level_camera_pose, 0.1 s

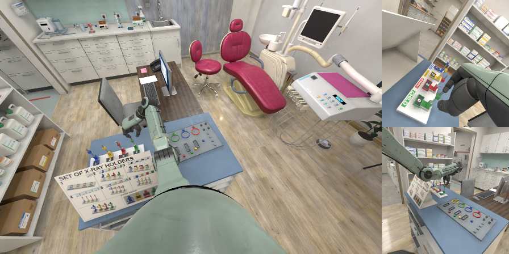R -369 703 511, -13 99 -5, -95 -14 -26, 12, tips 19 34 149, 21 78 150, 8 52 85, -14 48 79. Base. Camera 872, 0 77 64, 100 0 0
R408676378487599495405486474012t500500500i500500500m500500500r500500500 B500500500

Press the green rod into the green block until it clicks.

R408679377488599495404487474012m499500502
